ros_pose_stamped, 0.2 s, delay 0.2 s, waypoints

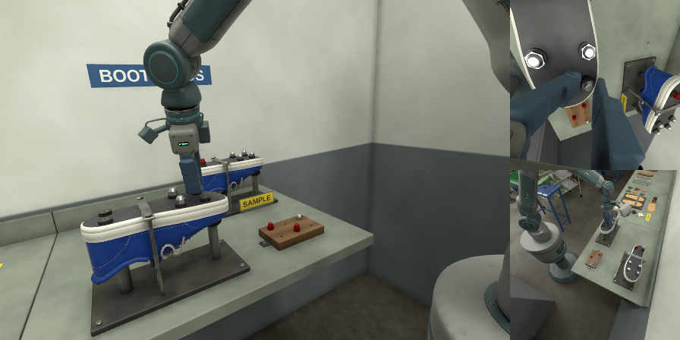R 599 164 195, 27 -18 -94, 79 -52 33, 23. Camera 88 420 353, 74 -63 -25, -66 -75 -7
pose: {position: {x: 0.5988, y: 0.1642, z: 0.1949}, orientation: {x: 0.867, y: 0.470, z: 0.079, w: 0.147}}
gripper: {position: 0.0229}

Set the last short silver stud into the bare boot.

pose: {position: {x: 0.5939, y: 0.1364, z: 0.2448}, orientation: {x: 0.760, y: 0.633, z: 0.093, w: 0.114}}
